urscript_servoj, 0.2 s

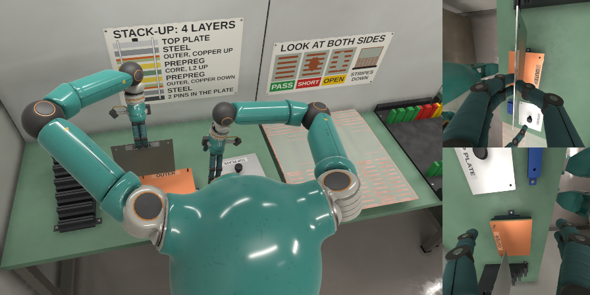R joints 87 31 -63 112 85 -89 -88, 342 50 185, -1 18 -98, -100 -8 -1, 126, tips 0 -75 146, 12 74 147, -12 74 147. L joints 115 75 -102 101 -55 93 48, 385 270 269, -34 -1 -94, 94 8 -34, 0, tips 0 6 144, 12 -7 146, -12 -6 146. Torso joints 478. Base. Camera -394 135 1115, 65 -11 -75, -13 -99 3
servoj([1.5237, 0.5466, -1.1080, 1.9575, 1.4810, -1.5476, -1.5353]) # right
rq_move(0) # right
set_thumb([0.000, -0.075, 0.146]) # right
set_index([0.012, 0.074, 0.147]) # right
set_middle([-0.012, 0.074, 0.147]) # right
servoj([2.0150, 1.3079, -1.7794, 1.7645, -0.9513, 1.6148, 0.8339]) # left
rq_move(255) # left
set_thumb([0.000, 0.006, 0.144]) # left
set_index([0.012, -0.007, 0.146]) # left
set_middle([-0.012, -0.006, 0.146]) # left
set_torso([0.478])
set_base([0.000, 0.000, 0.0000])

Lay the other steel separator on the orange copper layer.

servoj([1.9488, 1.1877, -1.8216, 1.7282, -0.8002, 1.6416, 0.8490]) # left
set_thumb([0.000, -0.015, 0.131]) # left
set_index([0.012, 0.012, 0.136]) # left
set_middle([-0.012, 0.014, 0.135]) # left
set_base([0.000, 0.000, -0.0001])
